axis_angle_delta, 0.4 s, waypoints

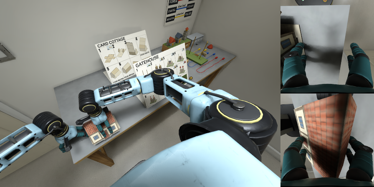R 426 -17 55, 4 0 -100, 100 -4 4, 107, tips 18 -66 131, 19 58 131, -19 57 131, -19 -67 130. L 444 140 15, 0 0 -100, 3 100 0, 112, tips 19 66 131, 19 -66 131, -19 -66 131, -19 66 131. Base. Camera 114 -44 611, 51 -36 -78, -58 -81 0

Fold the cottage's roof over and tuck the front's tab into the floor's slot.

right position: 0.3 0.0 -0.4; rotation: 0.70 0.71 0.00 0.3; gripper: 7.1; thumb: 0.0 2.1 0.5; index: 0.0 -2.2 0.4; middle: 0.0 -2.3 0.4; ring: 0.0 3.1 0.6
left position: 0.0 0.3 -0.4; rotation: 0.99 0.12 0.07 1.2; gripper: 11.1; thumb: 0.0 0.0 0.0; index: 0.0 0.4 0.2; middle: 0.0 0.5 0.2; ring: 0.0 0.0 0.0
base: 0.0 0.0 0.0
